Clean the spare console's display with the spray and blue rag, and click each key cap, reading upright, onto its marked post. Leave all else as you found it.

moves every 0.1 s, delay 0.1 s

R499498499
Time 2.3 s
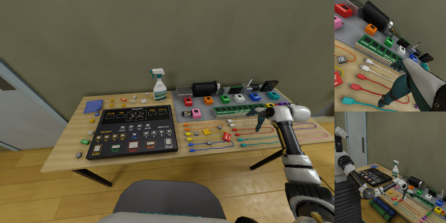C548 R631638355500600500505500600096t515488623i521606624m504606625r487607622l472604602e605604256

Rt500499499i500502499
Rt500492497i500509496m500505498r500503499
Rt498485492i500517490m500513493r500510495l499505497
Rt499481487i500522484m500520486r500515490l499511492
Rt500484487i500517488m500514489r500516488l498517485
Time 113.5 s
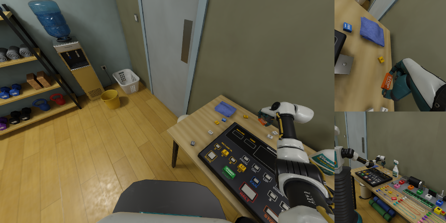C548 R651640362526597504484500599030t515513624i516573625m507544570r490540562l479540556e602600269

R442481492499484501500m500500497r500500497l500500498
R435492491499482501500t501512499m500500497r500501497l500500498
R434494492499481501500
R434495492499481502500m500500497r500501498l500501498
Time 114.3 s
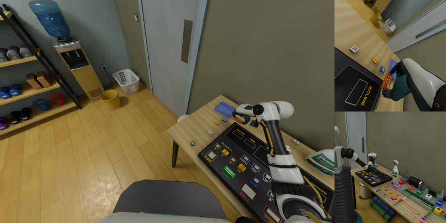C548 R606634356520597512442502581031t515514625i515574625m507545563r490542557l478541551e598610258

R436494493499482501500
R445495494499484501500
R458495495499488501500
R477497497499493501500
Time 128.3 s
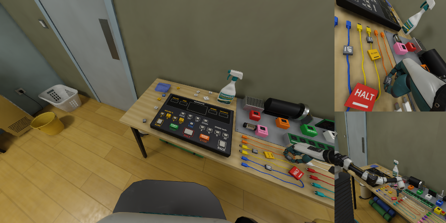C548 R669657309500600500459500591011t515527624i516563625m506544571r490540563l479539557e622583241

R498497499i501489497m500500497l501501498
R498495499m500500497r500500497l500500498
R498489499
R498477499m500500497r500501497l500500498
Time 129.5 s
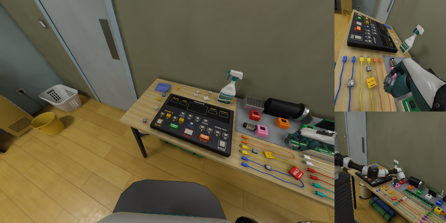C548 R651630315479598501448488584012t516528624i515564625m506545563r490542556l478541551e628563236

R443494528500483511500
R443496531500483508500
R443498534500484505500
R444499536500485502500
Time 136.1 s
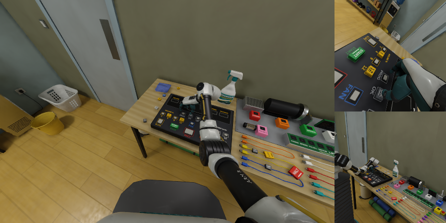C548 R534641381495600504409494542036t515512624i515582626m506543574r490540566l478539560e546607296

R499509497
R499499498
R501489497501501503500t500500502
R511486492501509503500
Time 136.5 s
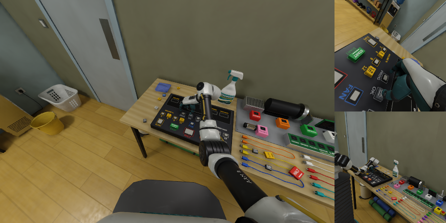C548 R533641379494600503409494542036t514512624i515582626m506543574r490540566l478539560e546607295

R523488484501517502500t501500500
R535495475499526501500t500500499
R543497472499532501500
R546499470498535501500
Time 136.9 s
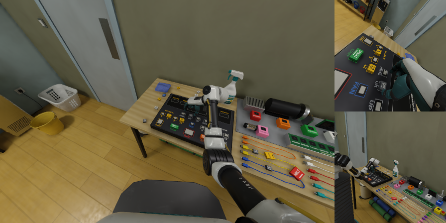C548 R544638372493600504424492564036t515512625i515582626m506543574r490540566l478539560e553618281

R547499470498536500500
R547499470498536500500
R547499471499536500500
R547499471498536500500
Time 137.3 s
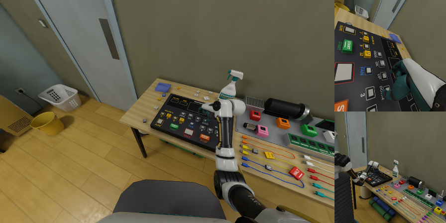C548 R560638362494600505458493590036t515512624i515582626m506543574r490540566l478539560e560624269

R547499470498536500500
R547499470498536500500
R548499470498536500500
R547499471498535500500
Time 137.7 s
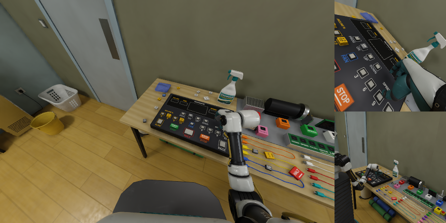C548 R580638351497600506506495600036t515512624i515582626m506543574r490540566l478539560e570627254

R547499471498536500500
R548499470498536500500
R548499471498536500500
R548499471498536500500
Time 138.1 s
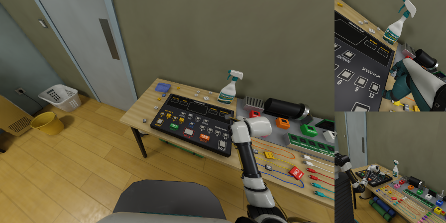C548 R599638339498600505552497585036t515512624i515582626m506543574r490540566l478539560e582625243

R547499471498536500500
R547499471498536500500
R547499471498536500500
R548499471498536500500
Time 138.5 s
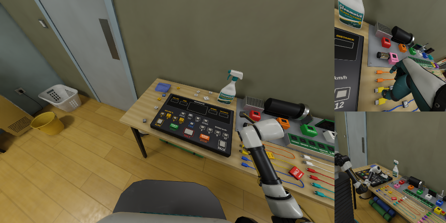C548 R620638326500600503589499545036t515512624i515582626m506543574r490540566l478539560e598615236

R547499471498536500500
R545505472498535500500
R540513475499531500500
R526522484499521500500
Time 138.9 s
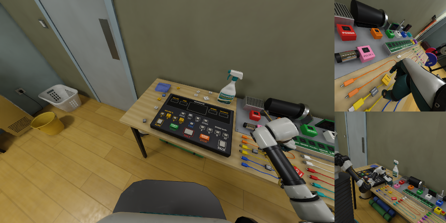C548 R639639315500600501600500498036t515512624i515582626m506543574r490540566l478539560e608606235

R511526493
R501521499
R499512500
hold
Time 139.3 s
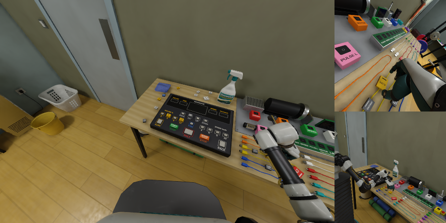C548 R644648312500600500599500485036t515512624i515582626m506543574r490540566l478539560e605609236

R499500500500500500500
hold
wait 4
R498498501
hold
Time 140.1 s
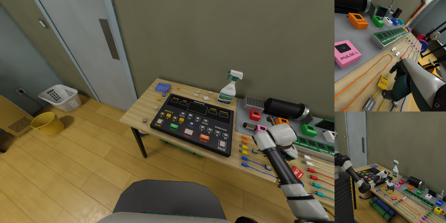C548 R644649312500600500599500485036t515512624i515582626m506543574r490540566l478539560e604610236

hold
R499499500
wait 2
R499508500t500505500i500496500
R500517501500500499500
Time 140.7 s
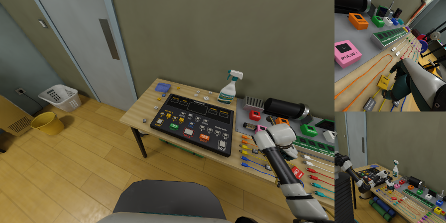C548 R644650312500600500599500485035t515513624i515581626m506543574r490540566l478539560e603611236

R500519501i500495500
R499513501t500504500i500494500
R499506500t500504500i500494500
Rt500504500i500493500
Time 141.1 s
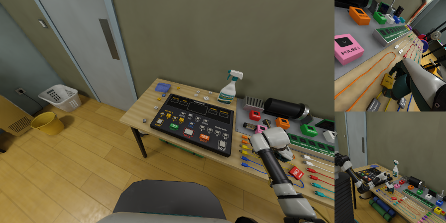C548 R644656312500600500599500485027t515517624i515575626m506543574r490540566l478539560e600614237

R499499499t500504500i500493500
Rt500504500i500492499
Ri500494498
Rt500508499i501491498m500500498r500500498l501501498
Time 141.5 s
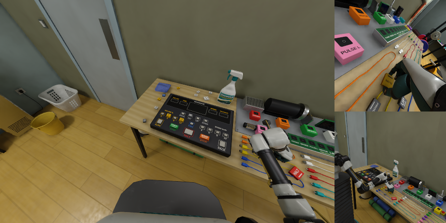C548 R644657312501600500599499485023t515519625i515571626m506543574r490540566l478539560e599614237

Rt501513497i502488497m500500497r500500497
Rm500500497r500500497l501501497
R499495500t501513497i502487497m500500497r500500497
R499490500m500500497r500500497l500500498
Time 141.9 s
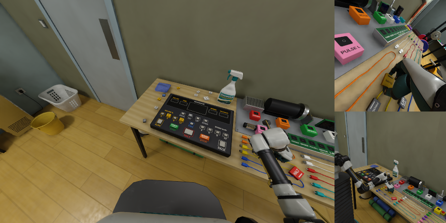C548 R644657312500600500599500485022t515520624i515570625m506543570r490540563l479540557e600614237

R499477501m500500497r500500497l500500498
R498465501499499501500
R491458502496492505500m500500497r500501497l500501498
R481461503492483510500
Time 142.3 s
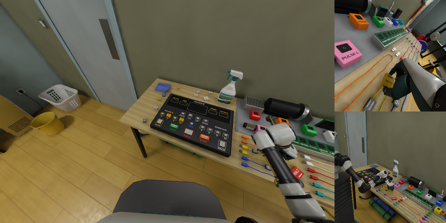C548 R644647312500600499599500486022t515520624i515570625m507543567r490540560l479540554e603611237

R471476504488473514500t501512498m500500497r500501497l500501498
R465493504487466517500
R463501503487462518500
R463502502488461517500m500501499r500501499l500501499
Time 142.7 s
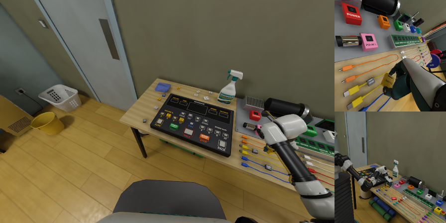C548 R632640313484597480595520523022t515520624i515570625m507543564r490541557l478541552e610603237

R463500502489460516500
R463498501491460516500
R465497499493459515500
R465495498495458515500
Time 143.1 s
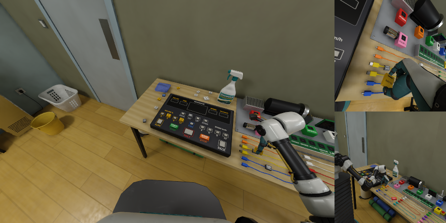C548 R617640312481588456563545563022t515520624i515570625m507544563r490542556l478542551e610603238

R466494497496458515500
R467493497498458514500
R468492496500458514500
R469492496501458514500
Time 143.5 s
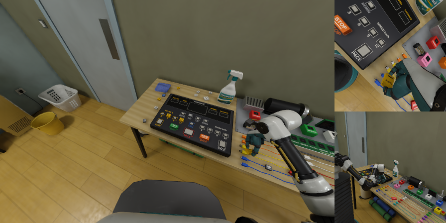C548 R605638310495583445509556583022t515520624i515570625m507544563r490542556l478542551e611602239

R470491496502458513500
R470491495504457513500
R470489495506457514500
R471489494507458514500
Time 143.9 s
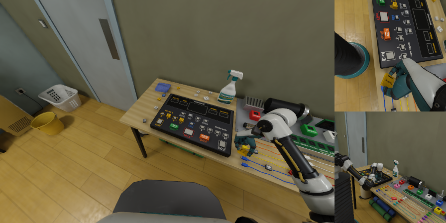C548 R593635308513586451446547569022t515520624i515570625m507544563r490542556l478542551e611601240

R471489494508458514500
R471489494509459514500
R470488494510459515500
R470488493511460516500
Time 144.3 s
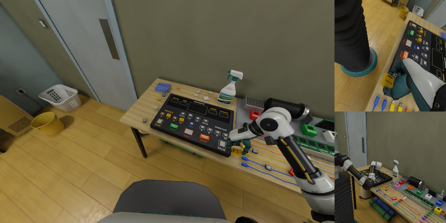C548 R583631307518593469412530536022t515520624i515570625m507544563r490542556l478542551e612601241

R470487492512460516500
R471487492513462516500
R475489493512468514500
R481491494509476511500
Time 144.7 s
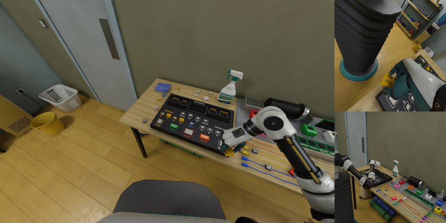C548 R571627304508599493401507487022t515520624i515570625m507544563r490542556l478542551e612600242

R489494497505487507500
R495497499502495503500
hold
hold
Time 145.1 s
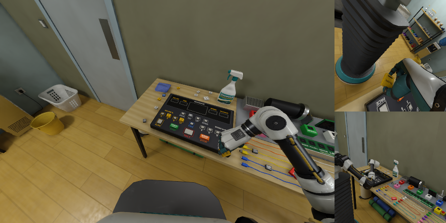C548 R567625303500600500404500471022t515520624i515570625m507544563r490542556l478542551e612600242

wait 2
B501500502
B502499510
B505498520
B508497531
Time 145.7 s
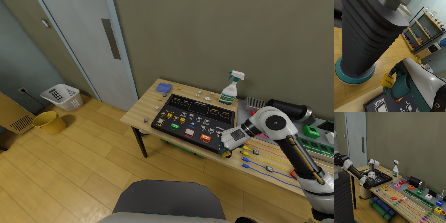C548 R567625304500600500404500471022t515520624i515570625m507544563r490542556l478542551e613600242

B511496541
B514496551
B516495558
B517495565
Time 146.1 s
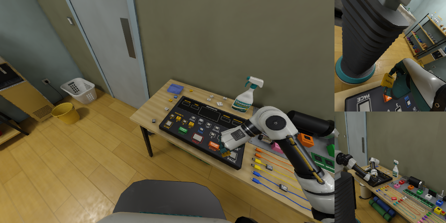C548 R567626304500600500404500471022t515520624i515570625m507544563r490542556l478542551e612600243

B519494571
B520494574
B521494578
B521494580
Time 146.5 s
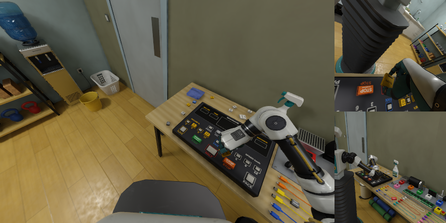C548 R567625304500600500404500471022t515520624i515570625m507544563r490542556l478542551e612600238

B521494578
B521494577
B520494573
B518495568
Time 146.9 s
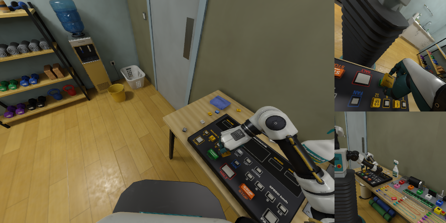C548 R567626303500600500404500471022t515520624i515570625m507544563r490542556l478542551e612600238

B517495562
B515496556
B512496547
B510497537
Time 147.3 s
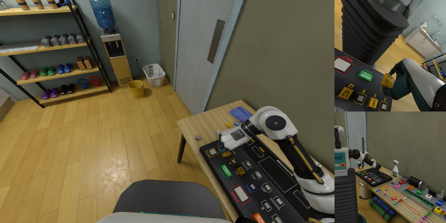C548 R567626303500600500404500471022t515520624i515570625m507544563r490542556l478542551e612600239

B507497527
B504498516
B501499506
hold
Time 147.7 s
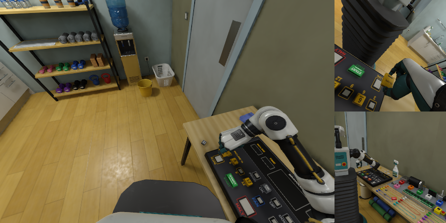C548 R567626303500600500404500471022t515520624i515570625m507544563r490542556l478542551e612600242

hold
hold
hold
R499501501
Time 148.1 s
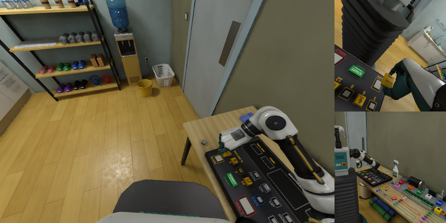C548 R567625304500600500404500471022t515520624i515570625m507544563r490542556l478542551e612600243

R499511501
R499522500
R499528500
R499526500
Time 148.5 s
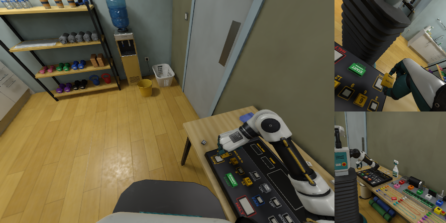C548 R567631304500600500404500471022t515520624i515570625m507544563r490542556l478542551e610603241

R498518501
R498509501
hold
hold
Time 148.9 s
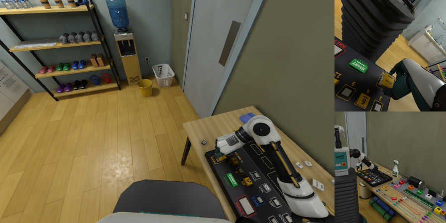C548 R567638304500600500404500471022t515520624i515570625m507544563r490542556l478542551e604610240

hold
R499499500
hold
R499499500
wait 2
R498506499
R498512497500500501500
R498513497
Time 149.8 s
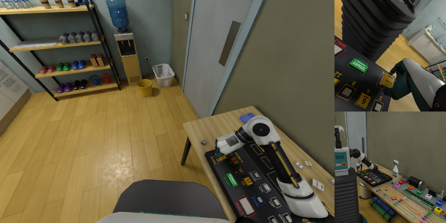C548 R567639304500600500404500471022t515520624i515570625m507544563r490542556l478542551e603610239

R499508499t502513498i501488498m500501499r500501499
R499505500
R498504500
hold
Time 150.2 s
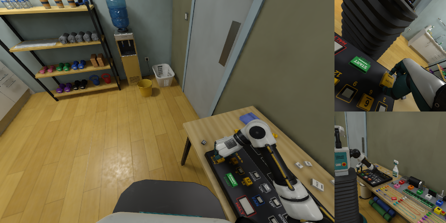C548 R567644303499600500404499471022t516520624i515570626m506545563r490543556l478542551e601613238

hold
R499499500
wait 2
Rt501506499i501494499
R499498500t500499500i500499500
Rt500498500i500502500
R499496500t500496500i500504500
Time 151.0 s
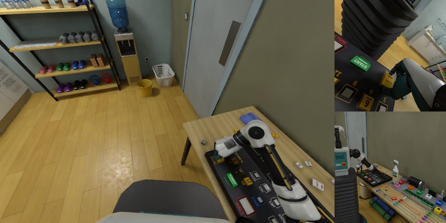C548 R567644303499600500404499471025t515518624i515571626m506545562r490543556l478542551e601613238

R499491500t500492500i500512499m500499503r500499502l500499501
R498485500t500493500i500510499m500499506r500496503l501497503
R494485500500500501500t500498500i500505500r500498506l500499503
R488488499499500503500m500500506r500499504l501499505
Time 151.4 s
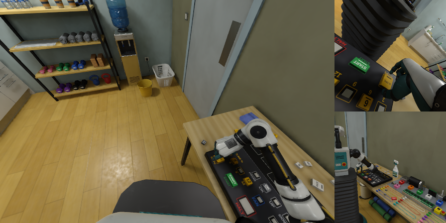C548 R567640303499600500404499471037t515511624i515581625m507544567r490540558l478540553e603610238

R480492497498500505500m500500505r500500503l501499504
R476496497497500506500m500499505r500500502l501499504
R482504498498500505500r500500502l500500502
R491511499r500500502l500500502
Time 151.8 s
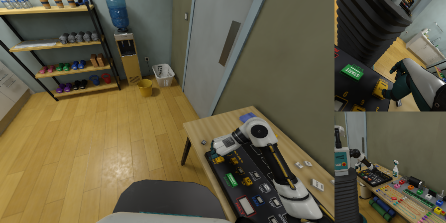C548 R560638302493600498404493471035t515513624i515581626m506544573r490540562l479539558e601613239

R498515499r500500502
R499514499r500500502
R499513499
hold
